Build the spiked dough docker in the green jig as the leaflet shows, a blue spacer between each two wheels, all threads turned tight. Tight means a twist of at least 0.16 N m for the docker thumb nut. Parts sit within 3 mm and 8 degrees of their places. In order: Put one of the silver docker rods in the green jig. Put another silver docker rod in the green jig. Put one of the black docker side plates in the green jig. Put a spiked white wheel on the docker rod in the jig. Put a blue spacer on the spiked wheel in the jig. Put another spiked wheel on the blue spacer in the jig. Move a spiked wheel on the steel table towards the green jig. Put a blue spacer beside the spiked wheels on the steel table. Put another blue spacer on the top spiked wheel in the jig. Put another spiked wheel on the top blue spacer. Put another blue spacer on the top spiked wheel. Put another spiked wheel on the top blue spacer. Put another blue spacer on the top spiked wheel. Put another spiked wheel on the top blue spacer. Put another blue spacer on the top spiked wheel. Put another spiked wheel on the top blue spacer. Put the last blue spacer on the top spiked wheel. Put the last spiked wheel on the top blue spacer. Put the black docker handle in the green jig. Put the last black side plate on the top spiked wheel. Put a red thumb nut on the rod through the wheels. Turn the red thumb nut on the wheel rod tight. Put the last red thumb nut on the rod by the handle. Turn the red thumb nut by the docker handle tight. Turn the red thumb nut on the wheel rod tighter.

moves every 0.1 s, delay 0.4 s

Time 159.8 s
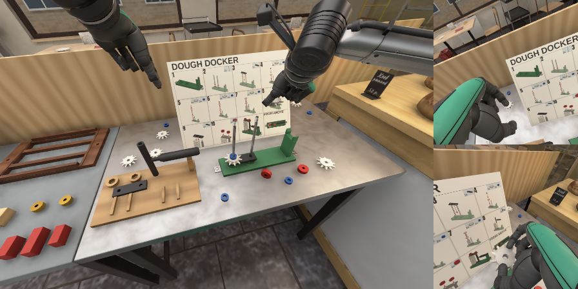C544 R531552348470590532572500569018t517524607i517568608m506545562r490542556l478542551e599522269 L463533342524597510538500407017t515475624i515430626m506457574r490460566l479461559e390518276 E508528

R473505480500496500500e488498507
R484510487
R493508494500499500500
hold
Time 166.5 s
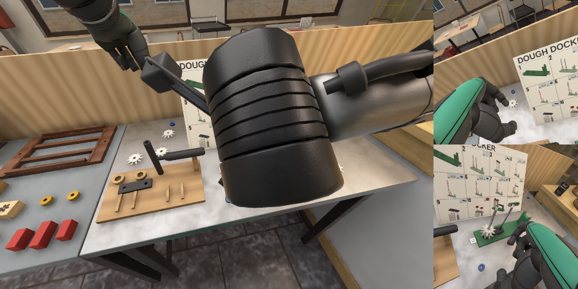C544 R508558298479597516561500579030t516516607i516578608m506543574r490540566l479540559e586508275 L463533342524597510538500407017t515475624i515430626m506457574r490460566l479461559e389518275 E508528

B516485578
B516485576
B515485573
B514486567
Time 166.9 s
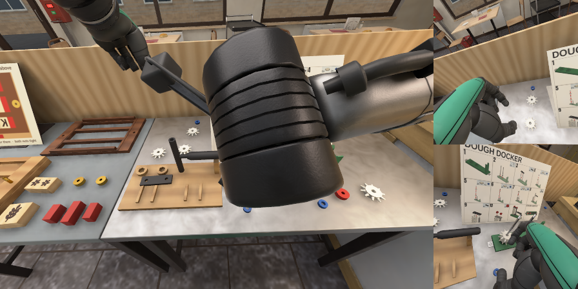C544 R508558298479597516561500579030t516516607i516578608m506543574r490540566l479540559e585508276 L463533341524597510538500407017t515475624i515430626m506457574r490460566l479461559e389518274 E508528

B512488558
B510490548
B507493537
B505496523
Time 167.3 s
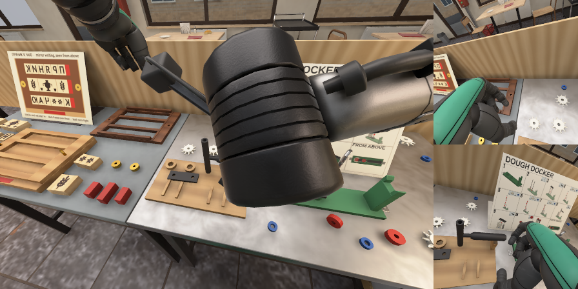C544 R508558298479597516561500579030t516516607i516578608m506543574r490540566l479540559e586508275 L463533341524597510538500407017t515475624i515430626m506457574r490460566l479461559e389518274 E508528

B502498510
hold
hold
hold
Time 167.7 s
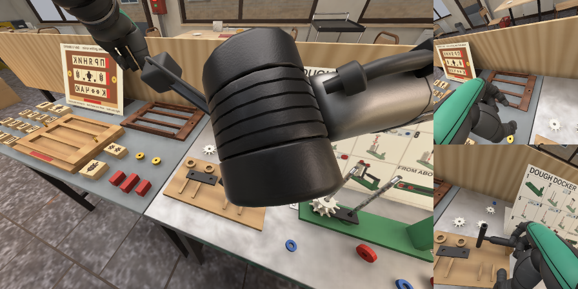C544 R508558298479597516561500579030t516516607i516578608m506543574r490540566l479540559e586507273 L463533341524597510538500407017t515475624i515430626m506457574r490460566l479461559e390518275 E508528

hold
B500500501
B501500510
B501500527
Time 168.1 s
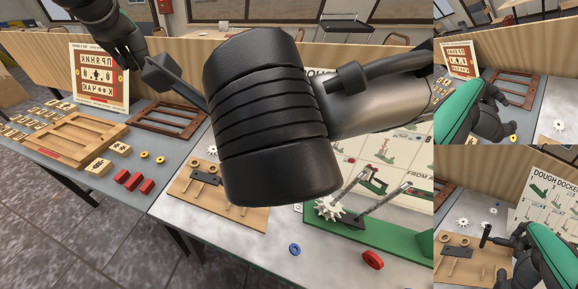C544 R508558298479597516561500579030t516516607i516578608m506543574r490540566l479540559e587508273 L463533341524597510538500407017t515475624i515430626m506457574r490460566l479461559e390518276 E508528

B502501544
B503501555
B503501560
B503501557
